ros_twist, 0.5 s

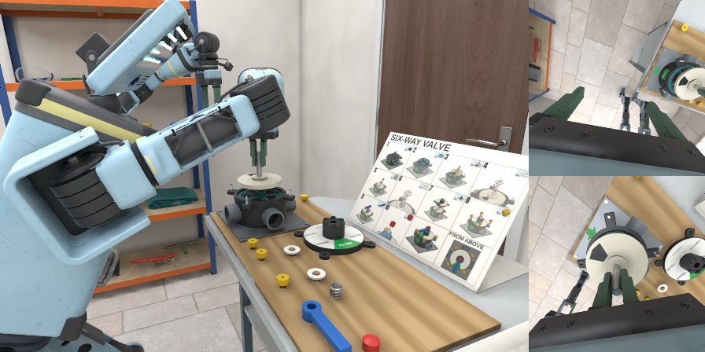R 515 18 197, 0 1 -100, 69 -72 -1, 16. L 489 317 345, 0 0 -100, 0 -100 0, 110. Base. Camera 59 -871 442, 45 85 -28, 88 -48 -3

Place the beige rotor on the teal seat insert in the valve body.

right_twist: {linear: {x: 0.002, y: 0.001, z: -0.046}, angular: {x: 0.00, y: 0.00, z: 0.02}}
right_gripper: {position: 0.000}
left_twist: {linear: {x: 0.000, y: 0.000, z: 0.000}, angular: {x: 0.00, y: 0.00, z: 0.00}}
left_gripper: {position: 0.110}
cmd_vel: {linear: {x: 0.000, y: 0.000}, angular: {z: 0.000}}
